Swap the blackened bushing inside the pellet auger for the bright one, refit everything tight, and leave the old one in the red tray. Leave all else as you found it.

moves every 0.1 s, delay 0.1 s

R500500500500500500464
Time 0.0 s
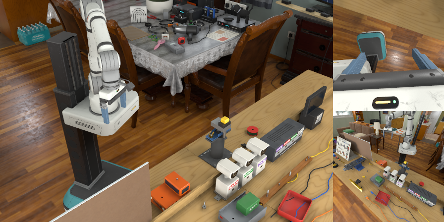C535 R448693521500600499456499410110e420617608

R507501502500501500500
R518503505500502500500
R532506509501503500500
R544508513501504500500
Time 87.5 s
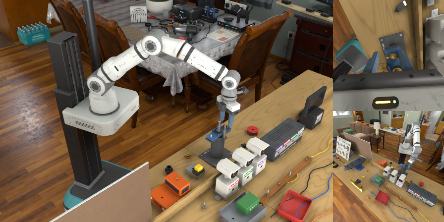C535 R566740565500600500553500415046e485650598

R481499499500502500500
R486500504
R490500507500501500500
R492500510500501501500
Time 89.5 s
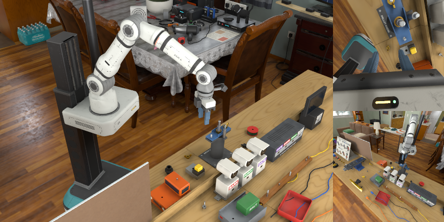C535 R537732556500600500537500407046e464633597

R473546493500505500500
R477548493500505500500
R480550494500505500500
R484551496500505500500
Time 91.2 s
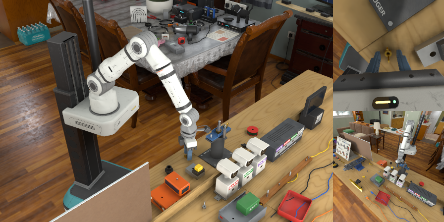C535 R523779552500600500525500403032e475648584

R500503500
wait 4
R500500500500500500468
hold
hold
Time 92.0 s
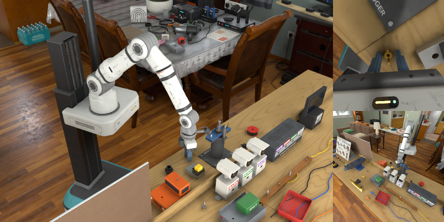C535 R524780552500600500525500403032e476648584

hold
hold
hold
R499494500
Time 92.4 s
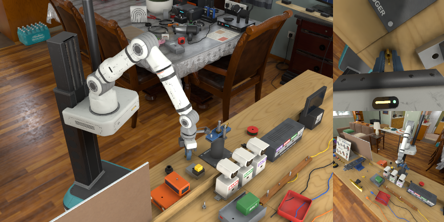C535 R524780552500600500525500403016e476648584

R499484500
R500470500499497500500
R502457500500492500500
R505450499500487500500
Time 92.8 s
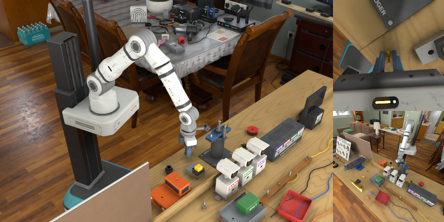C535 R523771552500600500528500404016e471642588

R508449498500485500500
R513451498500483501500
R520452496500483500500
R527455495500483500500
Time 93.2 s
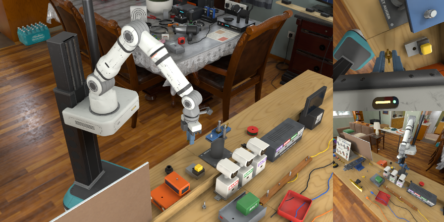C535 R528750551500600500549500413016e465636593

R532460494501483500500
R537470493501483500500
R541483491500483500500
R534497493500486500500
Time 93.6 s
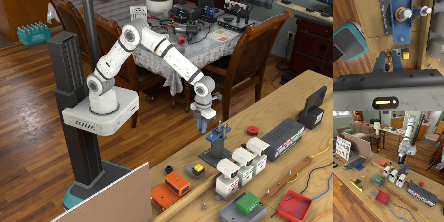C535 R542734548500600500569500427016e471640592

R518510497500492499500
R505512499500497499500
hold
hold
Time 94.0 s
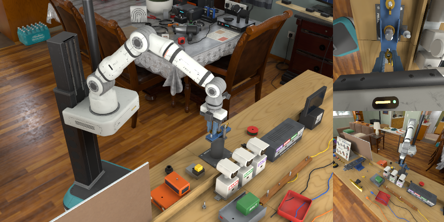C535 R549737547500600500576500435016e475644590

R499500500
hold
R499502500
R500507500
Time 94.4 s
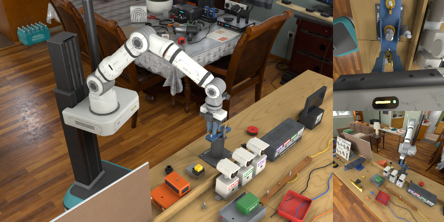C535 R549737547500600500576500435016e475644590

R500510500
R500511500
R499508500
R500506500
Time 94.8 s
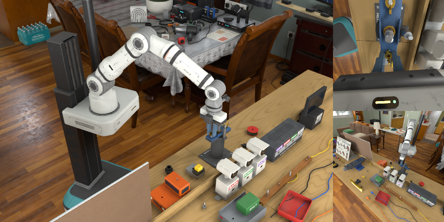C535 R549741547500600500576500435016e476645590

hold
hold
R500500500500500500530
hold
hold
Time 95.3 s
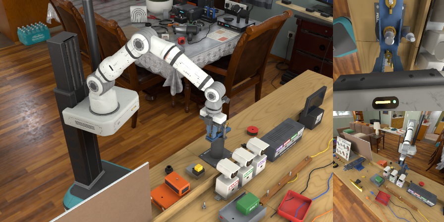C535 R549742547500600500576500435016e476645590

hold
hold
hold
hold
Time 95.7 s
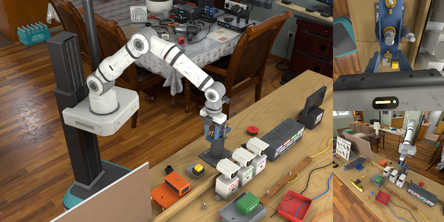C535 R549742547500600500576500435046e476645590

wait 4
R500499500
R498496501
R494491504
R490490502
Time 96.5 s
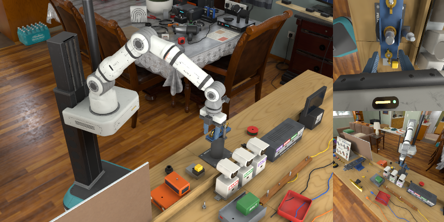C535 R548741547500600500576500435046e475644590

R489493497500501500500
R486499495500502500500
R480500498
R480499509500502500500
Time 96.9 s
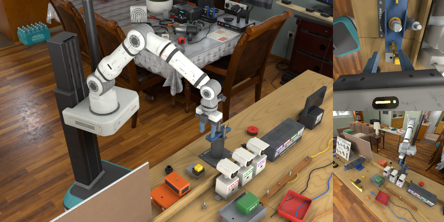C535 R542739546500600500575500434046e470640591

R488499523500503500500
R502500530500503501500
R517500527500502501500
R526501512500502500500
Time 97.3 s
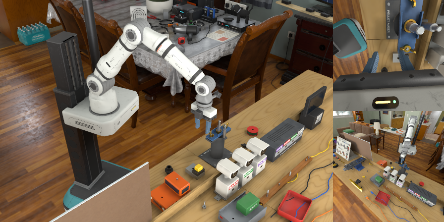C535 R541739556500600500572500431046e470637596

R529501494500503500500
R519500479
R503500472500502499500
R484500476500503499500
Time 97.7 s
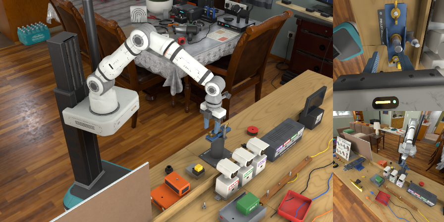C535 R549739550500600500570500428046e475643592

R470499487500503500500
R473499505500503500500
R484500523500503500500
R500500530500503500500
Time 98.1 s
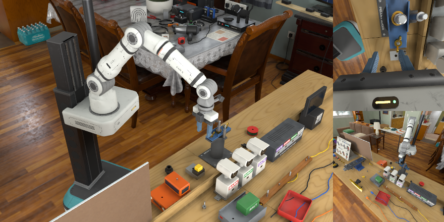C535 R539739550501600500566500425047e469638593

R515500528500503500500
R526500513500503501500
R530501496
R521501480501502500500
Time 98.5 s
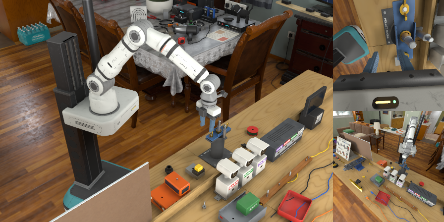C535 R548739556499600499563500422046e474641595

R503501472501503499500
R485500475500503499500
R472499486499503499500
R472499504499503500500
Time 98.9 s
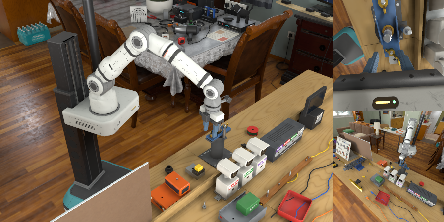C535 R544740547500600500560500420046e472641591

R481499522500503500500
R498500530
R515500527500502500500
R526501514500503501500
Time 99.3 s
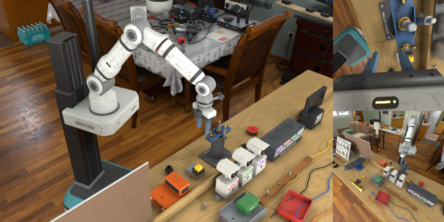C535 R542739556501600499557499418046e470637596

R531501497501503501500
R522500482501502500500
R503500473500503499500
R488500475
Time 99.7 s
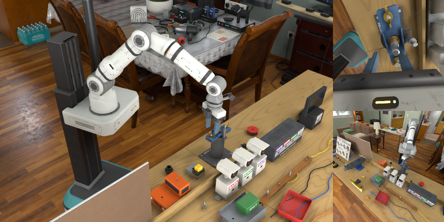C535 R550740552500600500553500415046e475643592

R480500485500502499500
R480500495500502500500
R484499503
R489500506500501500500
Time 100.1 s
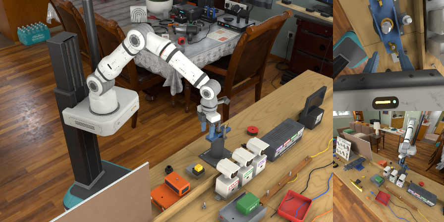C535 R543740548501600500551500414047e471640591

R491500508
R492500509501501501500
hold
R494500508
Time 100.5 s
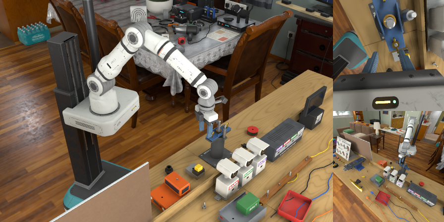C535 R542740548502600499550498413049e470639592

R494500508501500502500
hold
hold
R500499500502500502525
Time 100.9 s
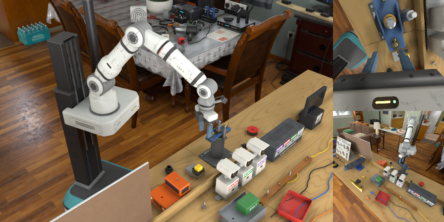C535 R542740549502600498550497413049e469638593

R506497494
R506490493502503502500
R502484493501506501500
R495485491500512500500
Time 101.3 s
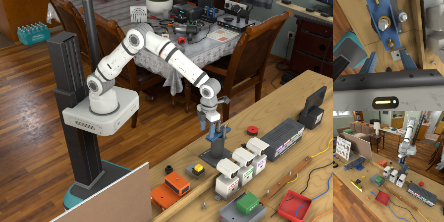C535 R544736546500600500546500411065e471640591

R490491487500517500500
R488501483501520500500
R488507481500520500500
R488511483500520500500
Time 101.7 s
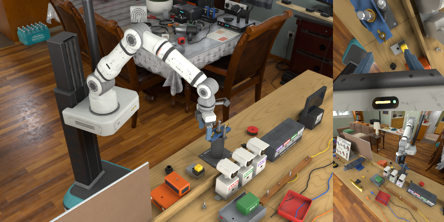C535 R539735539500600500521500402074e469640588

R489513484500520500500
R491516485500520500500
R491517486500520501500
R491518488500520501500
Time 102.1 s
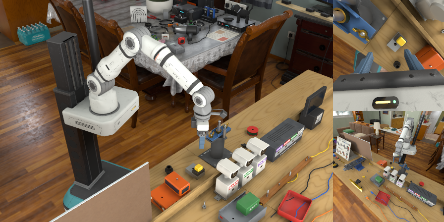C535 R535742533500600500491500400074e469643584

R492518489499520500500
R493519490499520500500
R494520491500520500500
R495521492500520500500
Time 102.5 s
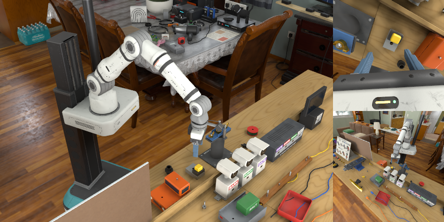C535 R532750529500600500463500407074e470645580

R495522494500520500500
R496522495500520500500
R498522496500520500500
R499522498500518500500
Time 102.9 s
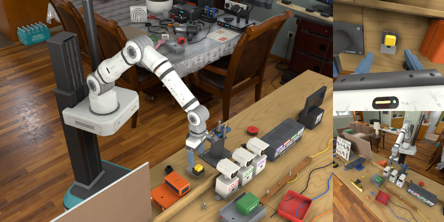C535 R530760526500600500437500422074e472650577

R499519499499516500500
R499511500500510500500
hold
hold
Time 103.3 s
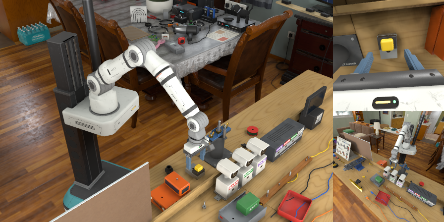C535 R530765526500600500426500433074e473652575

hold
hold
R500510500
R500520500
R500528500
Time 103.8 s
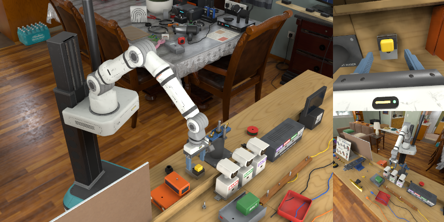C535 R530769526500600500426500433074e474654574

R500528500
R499523500
R500515500
R500508500
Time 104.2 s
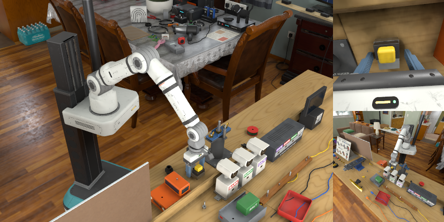C535 R530779526500600501426500433074e477659572

hold
hold
hold
R500499500499500500460
R500499500499500500460
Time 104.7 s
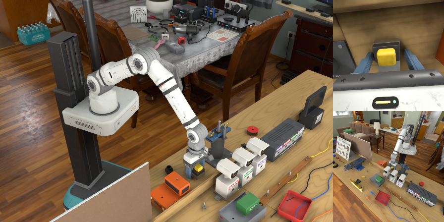C535 R530779526500600500426500433074e477659572

R500499501500500500460
R499500501501500500460
R499500500500500500460
R499500500500500500490
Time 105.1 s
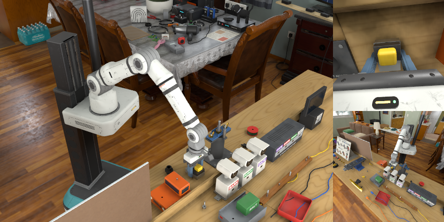C535 R530779526500600500426500433052e477659572

R500500500500500500490
R500500500500500500490
R500494500
R500484500
R500469500
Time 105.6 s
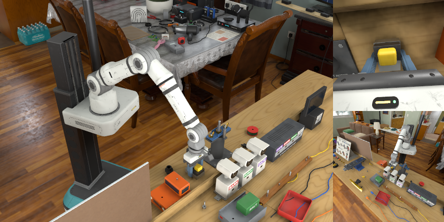C535 R530777526500600500426500433052e477658572

R501455501
R503446503
R506444505
R509446508
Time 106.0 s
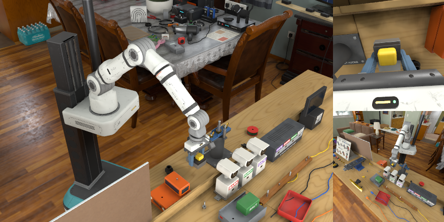C535 R531757527500600500426500433052e471648578

R512448511
R515451514
R519453517
R522456520
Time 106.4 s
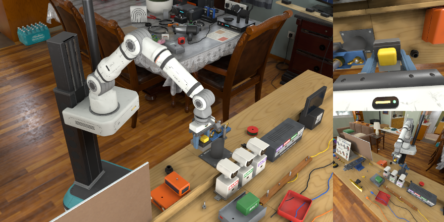C535 R538737533500600500426500433052e469642585

R525459524
R528464527
R531469529
R533481530
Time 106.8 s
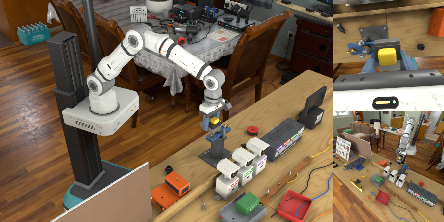C535 R549722544500600500426500433052e472641591

R532495530
R524507523
R512513512
R503511503
